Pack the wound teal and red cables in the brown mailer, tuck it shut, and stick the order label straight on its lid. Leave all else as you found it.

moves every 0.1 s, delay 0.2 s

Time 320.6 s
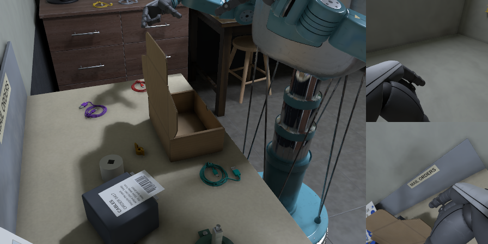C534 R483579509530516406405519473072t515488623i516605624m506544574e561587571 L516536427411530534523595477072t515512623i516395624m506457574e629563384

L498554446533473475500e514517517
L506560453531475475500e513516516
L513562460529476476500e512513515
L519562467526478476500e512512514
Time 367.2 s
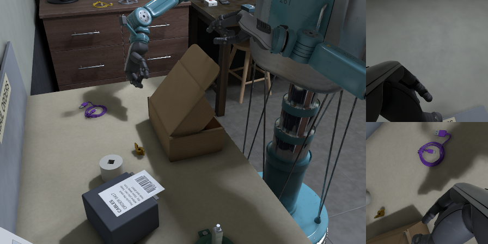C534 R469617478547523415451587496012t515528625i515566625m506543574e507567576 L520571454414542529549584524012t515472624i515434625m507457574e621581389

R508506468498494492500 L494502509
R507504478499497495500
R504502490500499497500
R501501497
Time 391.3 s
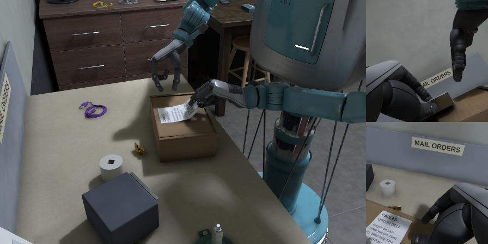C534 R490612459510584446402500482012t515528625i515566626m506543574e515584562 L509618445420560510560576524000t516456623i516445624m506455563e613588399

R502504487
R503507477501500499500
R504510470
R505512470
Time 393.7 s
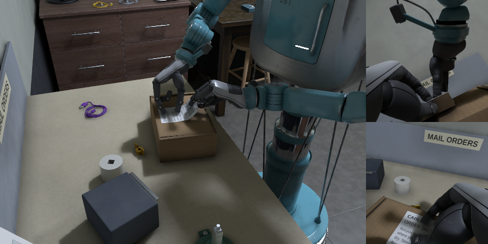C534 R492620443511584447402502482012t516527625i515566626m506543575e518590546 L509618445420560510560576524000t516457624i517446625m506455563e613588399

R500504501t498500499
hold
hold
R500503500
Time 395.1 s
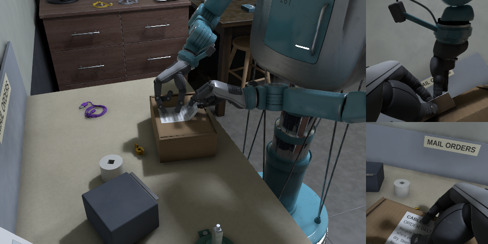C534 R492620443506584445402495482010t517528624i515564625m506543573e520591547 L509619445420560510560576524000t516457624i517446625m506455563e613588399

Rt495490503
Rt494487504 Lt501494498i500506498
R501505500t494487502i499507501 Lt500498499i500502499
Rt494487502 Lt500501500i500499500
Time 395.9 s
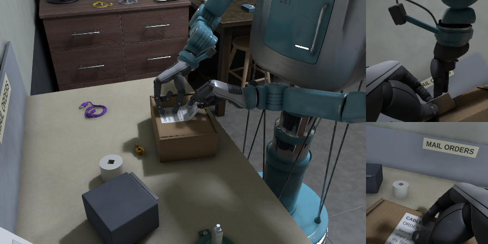C534 R492620443504583445402493483008t518532623i515567625m507544574e521592547 L509618445420560510560576524000t516459624i517445625m506455563e613588399

Rt492484502 Lt500509500
Rt491483501 Lt500510501i499497501m500501507
R503508501i500499500 Lt500508501i499498501m500501504
Rt491483501 Lm500501507
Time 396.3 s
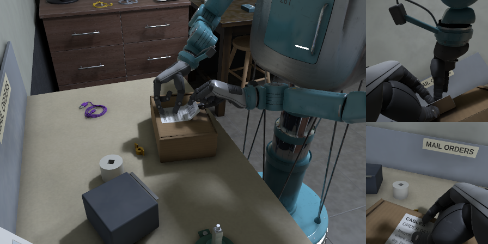C534 R491620443504583445402493483010t517530624i515567625m507544574e520591547 L509618445420560510560576524001t515464624i516441625m507455564e613588399

R503507501 L500500500t500503500m500500505
Rt490484501 L501499500t501501500m500500505
Rt490484501 L503497501t501500500
R503508501 L504497501t501498500
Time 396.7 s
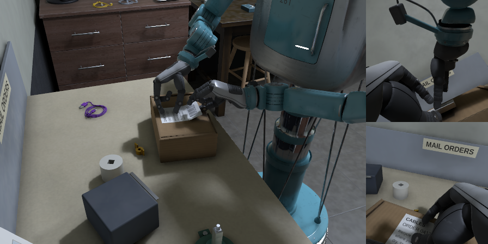C534 R491620443504583445402493483012t517528624i515567625m507544574e520591547 L509618445420560510560576524009t515471625i516439626m507457571e613588399

L505497501
R502508501t490490500 L506497501t501497500
Rt490492500 L508496501t501497499
R501507501t490496500 L510496501t501496499
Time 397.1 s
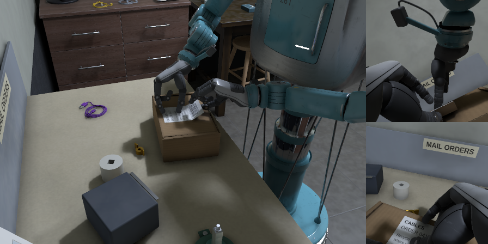C534 R492620443504583444402493482017t515523625i515567625m507544574e520591547 L510617445420560510560576524009t515471625i516439626m507457574e614588398

Rt491501500 L513495499t500496499
Rt491506499 L515494497t500495499
Rt491511499 L515494495t500494499
R498506501t491515498 L513494495t501493499
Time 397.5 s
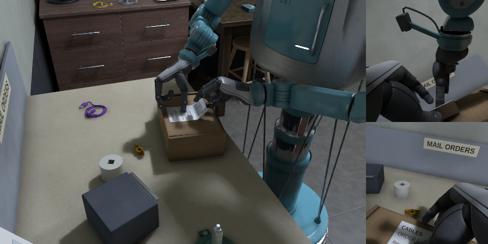C534 R493619443505583445402494482029t515511626i515567625m507544574e520591547 L514616446420560510560576524009t515471625i516439626m507456574e617588397

Rt492518498 L508495497t501492498
Rt492521497 Lt501493498
R498506502501500502500t494518496 Lt500499500
R498506501t495515496 Lt499502501
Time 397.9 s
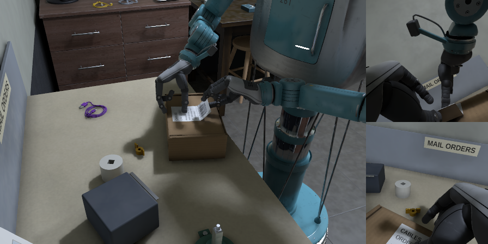C534 R493620443506583445402495482028t514512626i515567625m507543574e520591546 L519615444420559510560576524008t515470625i516439626m507456574e622587395

R498506501t496510497
hold
R499506501t497504499 L499501499
Rt498503499i501497499
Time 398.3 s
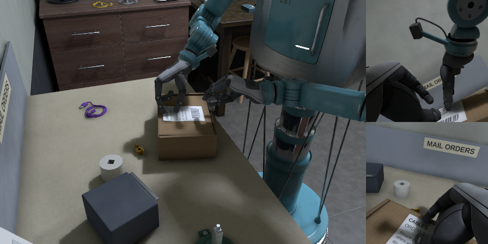C534 R492620443505584445402494482009t512532623i515568626m507544574e520592547 L519614444420560510560576524005t515467625i516439626m507456574e622586395

Rt498501500
Rt498500500i500496499 L499501500
Rt498500500
Rt498499500i500495499
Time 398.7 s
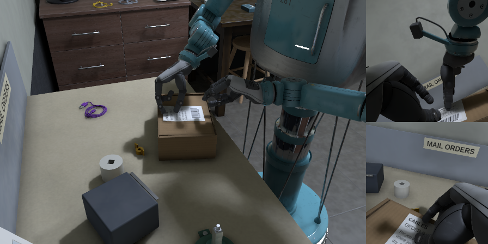C534 R492620443504584445402493482009t513532623i515568626m507544574e521592547 L519614444420560510560576524005t515467625i516439626m507456574e622586395

R499503500t499498501 L499499495501501499500
R500499500t499498501 L500495488501502498500
R504494500t499497501i501495499 L501490476502505497500e507479476
R511490501500500501500t499497501 L502485464504508495500e511467467
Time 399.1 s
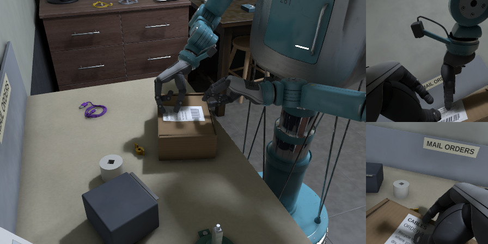C534 R492620443504584445402493482009t514531623i515567625m507544574e520592547 L519614443421560510560576524005t515467625i516439626m507456574e622586394

R518490503499500502500t501498500i500497500 L501482453504510493500e515460465
R524494504499500503500t502499500i500498500 L498481448504510493500e516460469
R523502504 L495482448505510493500e514465477
R515509503i500499500 L493483450505509494500e512475485
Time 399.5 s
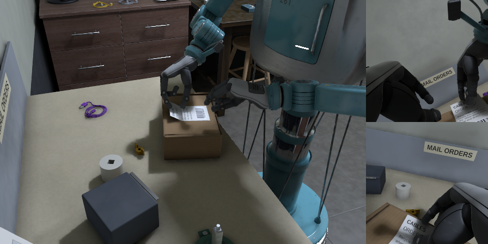C534 R497616444502583445402491482011t513528624i515565625m507544574e522592547 L520608427428565523569570520005t515467625i516439626m507456574e626574382

R507511501 L494486457503507495500
R502509500 L495491470502505496500
R500505500 L497495482501503498500
R500503500i499500500
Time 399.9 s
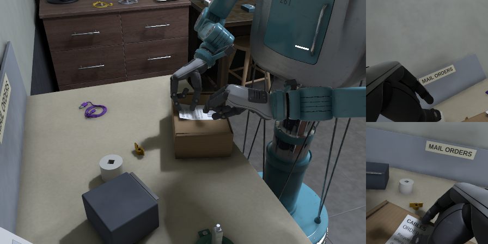C534 R503620445501583445402490482011t515528624i515565625m507544574e526595549 L518601408437569534577563515005t515467625i516439626m507456574e632563375

Rt500499500
L500500500500500500500
hold
Rt499498501i500501500
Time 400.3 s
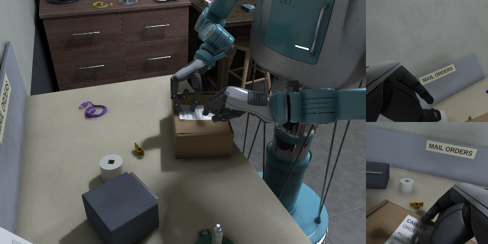C534 R503620445502583445402490482011t516528624i515565626m507543574e526595549 L517600405438570536578561514005t515467625i516439626m507456574e633564376

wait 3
Rt498497501 L500500500
hold
Rt498497500
hold
hold
R500503500
hold
R500504500t498497501
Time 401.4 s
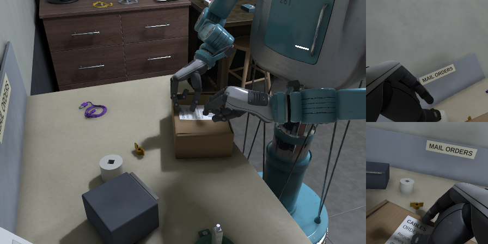C534 R503620445502583445402490482012t516528624i515566626m507544574e526595549 L517600405438570536578561514005t515467625i516439626m507456574e633564376

hold
R500505500501500501500
hold
R500505500500500502500t497496500
R500504500
hold
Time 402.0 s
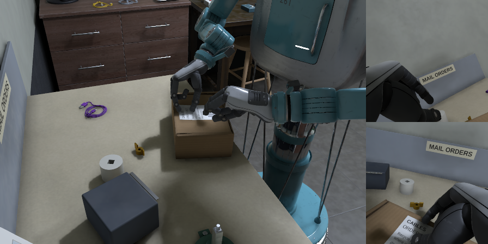C534 R503620445501583445402489482012t516528624i515566626m507544574e526595549 L517600405438570536578561514005t515467625i516439626m507456574e633564376

hold
hold
R500499500t497490501i500506500 Lt500505500i499495500
R500493502t496482500i500512500 Lt500510500i499490500
R498484508501500500500t497475499i500516500 Lt500515500i499485500
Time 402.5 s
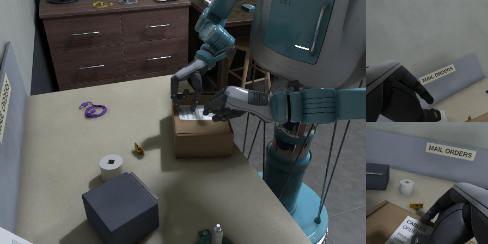C534 R503620445500583444402488482012t516527624i515566626m507544574e526595549 L517600405438570536578561514005t515467625i516439626m507456574e633564376

R495478516501500499500t500485499i500513500 Lt500518500i500482500
R493477528501500497500t502496500 Lt500515500i500486500
R490478539501500496500t502503501e486482536
R489479546501500496500e485476545
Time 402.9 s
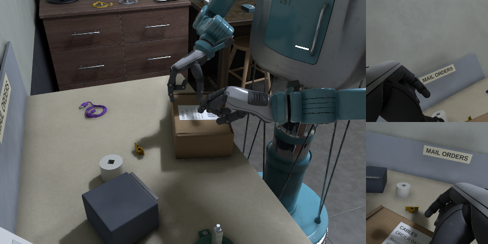C534 R502614448501584445402489482041t513506624i515581626m507544574e524594551 L517600405438570536578561514026t515481625i515424626m507456574e633564376

R488479548501500496500t501502500e487471548
R489481547501500495500e489468548
R489483543501500496500e491465545
R492487532501500497500e494469534
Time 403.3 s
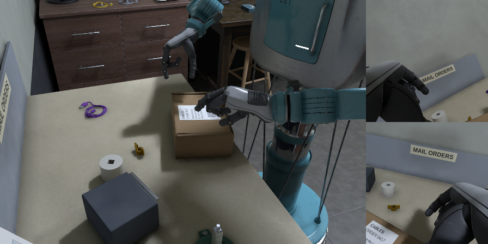C534 R498605467505584446402495482040t515509625i515584626m507544574e519584569 L517600405438570536578561514039t515490625i515416626m507456574e633564376

R495491521
R497495510500500499500
R499499503
hold
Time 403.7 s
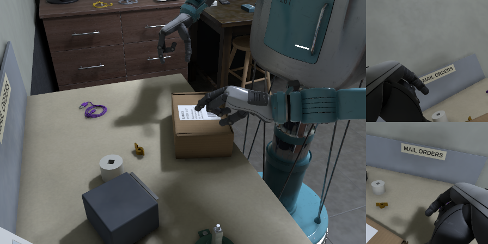C534 R495599481509584447402499482040t515509624i515584626m507544574e516572584 L517600405438570536578561514039t515491625i515416626m507456574e633564376

hold
Rt500502500i500498500 L505502506500500501500t500498500i500502500
Rt500508500i500493500 L512504513499501503500t500492500i500508500
Rt500512500i500489500 L521509523499501505500t500489500i500512500
Rt500511500i500488500 L527511531499501506500t500489500i500512500e532537530
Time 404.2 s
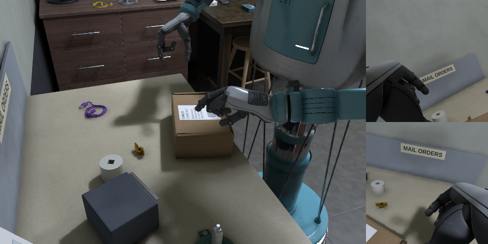C534 R494599482510584447402500482039t515509624i515584626m507544574e516571585 L518601406438570536577562514039t515490625i515417626m507456574e634565376

Rt500510500i500488500 L528512533499501506500t500490500i500513500e537545545
Rt500508500i500494500 L527511532498502506500t500490500i501513500e537547559
Rt500499500i500497499 L527514531498501506500t500489500i500507500e535546572
Rt501505499i501491498m500500499 L528519534498501507500t500498499i500503499e531540582
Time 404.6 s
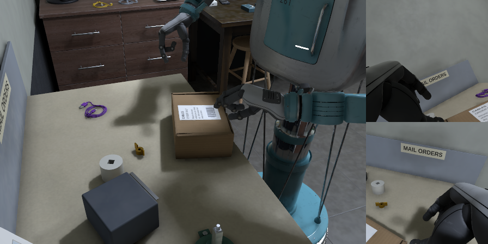C534 R494599482510584447402500482021t515521624i515571626m507544574e516571585 L528604417433565536573568512020t515479625i515430626m507456574e646578388

Rt500503500i500498500m499500500 L526524536498501507500t501495498i501507498m500500499e524530587
Rt500505499i500496499 L520529538498501507500t500496500i500502500m500500501e513520584
Rt499499501i499503501m500500501 L515534538498501507500t500496500i500503500m499500500e503513574
Rt499500500 L511535537498501507500t501494499i501504499m500500498e497507557
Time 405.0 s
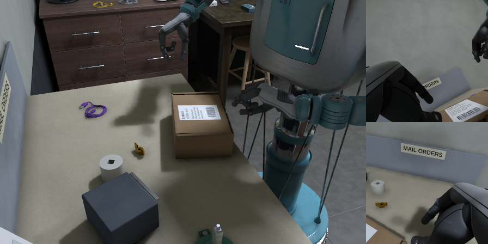C534 R494599482510584447402500482014t515525624i516564625m507543574e516571584 L538610430429560536567574508009t515471625i515438625m507456574e659595421

L506532533498501506500t500499500i500499500m499500500e494503534
Rt500501500i500501500 L498528527498501504500m500500501e489503514
L491522520499501503500e485505502
L485516512499501502500e483507496
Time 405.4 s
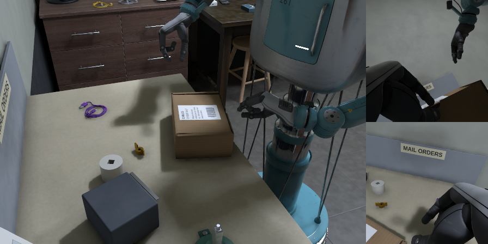C534 R494599482510584447402500482013t515527624i515566626m506543574e516571584 L544625447423553535558581506000t516465624i516443624m506456573e659598445

L482510506e482507494
L483505503
R501501496 L485502502
R504505488 L486501502
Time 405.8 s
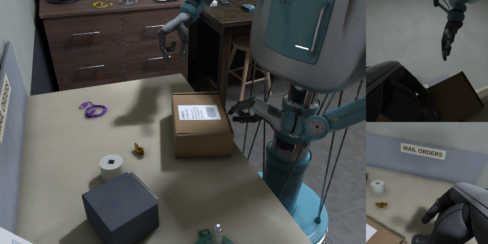C534 R494599482510584447402500482012t515527624i515566625m506543574e516571584 L538633453421551535555583504004t515467624i516440625m506456574e652601446

R507510477500499500500 L486501501
R511516465500498500500 L486500501
R514518457500497500500 L486500501
R515519454500497500500e505526455 L486500501
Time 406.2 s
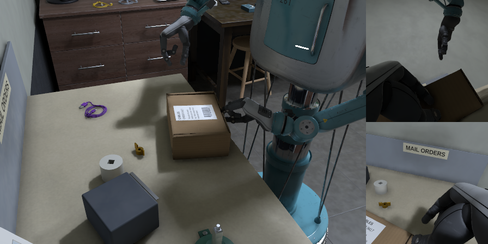C534 R496601477510584447402500481012t515527624i515566625m506543574e517576579 L532633454421551535555583504004t515467624i516440625m506456575e647602445

R513517460500497500500 L487500501i499498501
R509512471 L487500501
R506507483 L489500501
R502503493 L493500501
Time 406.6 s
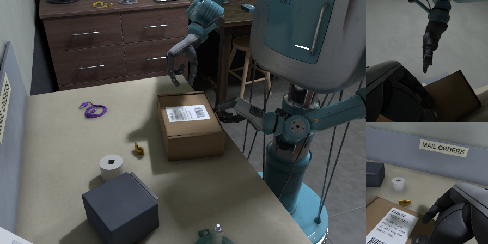C534 R502609459512584448403500477012t515527624i515566625m506543574e519587561 L527633454422551535556583504004t515467624i516440625m506456575e641603445

L498500501
L504500501
L508500501i500500499
L509500500
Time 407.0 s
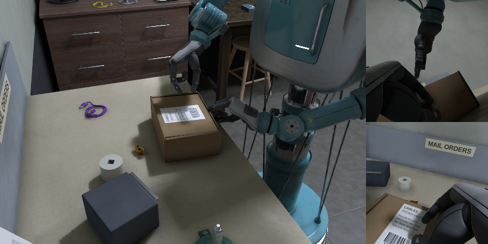C534 R503611454513584448403500477012t515527624i515566625m506543574e520589557 L523633454422551535556583504004t515467624i515439626m506456574e638603445

L506500500i500501500
hold
hold
hold
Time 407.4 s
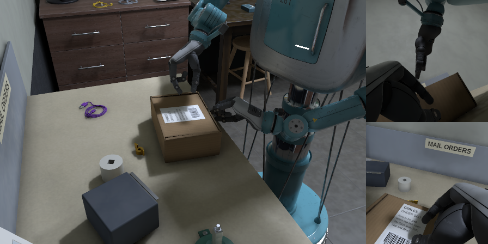C534 R503611454513584448403500477012t515527624i515566625m506543574e520589557 L527633455422551535556583504004t515467624i516440625m506456575e641603445

hold
R502504494499499501500
R503509487498499503500
R505515482498500505500
R505518481499500506500
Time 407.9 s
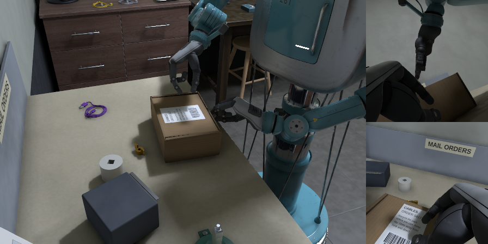C534 R503611454512584447403499476012t515527624i515566625m506543574e520590556 L527633455422551535556583504004t515467624i515440626m506456575e641603445

R504516485499500504500
R503511492499500502500
R501505497
hold
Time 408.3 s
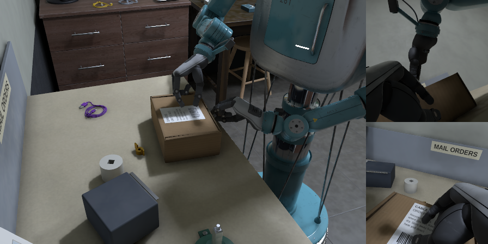C534 R505618446507584446403492476012t515527624i515566625m506543574e525593551 L527633455422551535556583504004t515467624i515440626m506456575e641603445

R500500500
hold
R500501501
R500503501
R499505500
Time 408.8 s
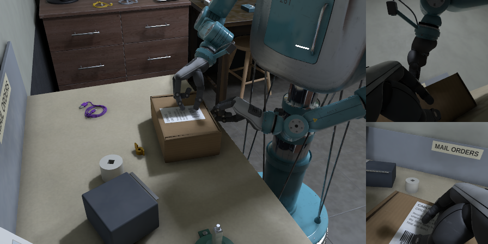C534 R505619445506583445403492476012t515527624i515566625m506543574e526594550 L527633455422551535556583504004t515467624i515440626m506456575e641603445

R499506500
R500506500
R500500500
hold
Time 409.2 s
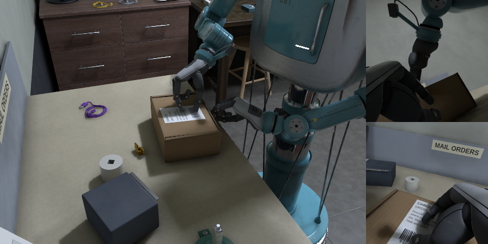C534 R505620446506583445403491476012t515528624i515566625m506543574e526594551 L527633455422551535556583504004t515467624i515440626m506456575e641603445

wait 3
Rt499499500
hold
R500501500
R500503500
hold
hold
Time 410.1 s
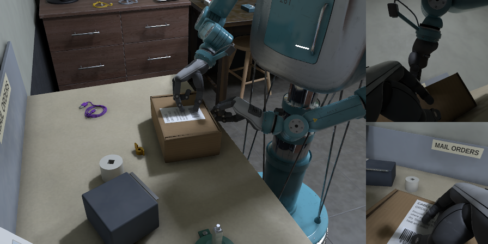C534 R505620446506583445403492476012t515527624i515566625m506543574e526594551 L527633455422551535556583504004t515467624i515440626m506456575e641603445

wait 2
R500503500500500501500t499498500
hold
R501504500500500501500
R501504500500500501500
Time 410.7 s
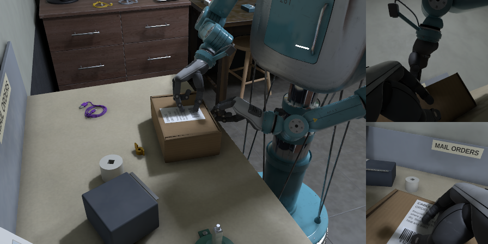C534 R505620446506583445403491476012t516528624i515566625m506543574e526594551 L527633455422551535556583504004t515467624i515440626m506456575e641603445

Rt498499501
Rt498498501
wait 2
R500500499t497493500i500505500 L504495496501499499500t500504500i500496500
R500494499t497485500i500510500 L509488491501499497500t500509500i500491500
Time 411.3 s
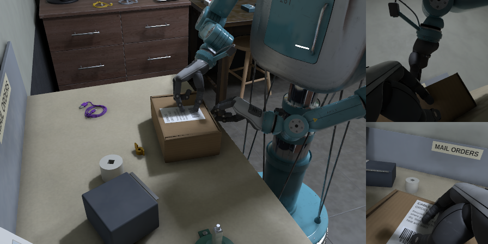C534 R505620446505583444403490476012t516528624i515566625m506543574e527594551 L527633455422551535556583504004t515467624i515440626m506456575e641603445

R500483500t497477499i500515500 L515479484501498494500t500514500i500485500
R500474502t500484500i500514500 L518472478502497493500t500517500i500482500
R497472509t502493500 L516470471503497492500t500516500i499484500
R494475519501500499500t502500500 L510471464503497492500
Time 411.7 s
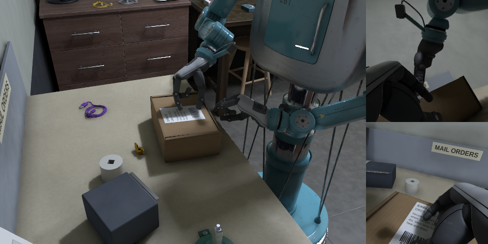C534 R505619445505583445403490476024t514519624i515573625m506543574e526594551 L529630452423553535558581505012t515472624i516435626m506456575e648602440

R490479530501500498500e486486526 L503472458503497493500
R488482539501501497500e485481537 L499473456502498494500
R486484545501501496500 L497474455502498494500t500501500
R486484546502500496500 L496475454502497493500
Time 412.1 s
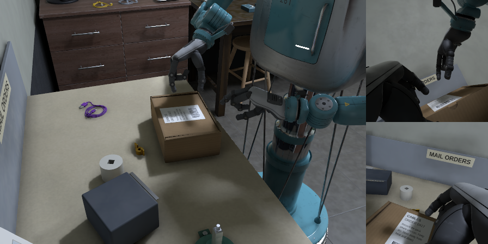C534 R504608451506583445403491476040t515508624i515584625m506543574e522591556 L535618439428561534567573511038t515489625i515417626m506456575e655594414

R486485544502500496500 L497476456502497494500
R487486541501500497500 L497478459502498494500
R491489531501500498500 L498483469501499496500
R494493520501500498500 L499488479501499497500
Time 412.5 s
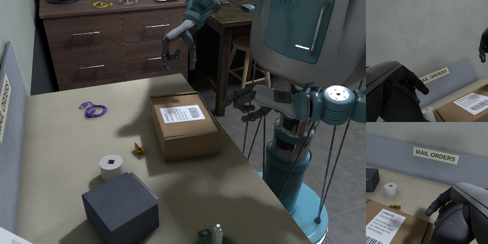C534 R497600472510584447403497477040t515509624i515584625m506543574e517579575 L534606417433567533574565516039t515491624i515416626m506456575e652578390

R497497510 L500495490
hold
hold
hold
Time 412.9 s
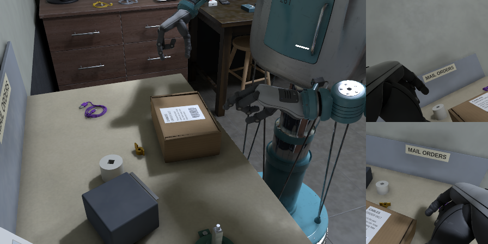C534 R494597482513584448403500477040t515509624i515584625m506543574e516570585 L533601408436569533577561519040t515491624i515416626m506456575e651568382

hold
hold
hold
hold
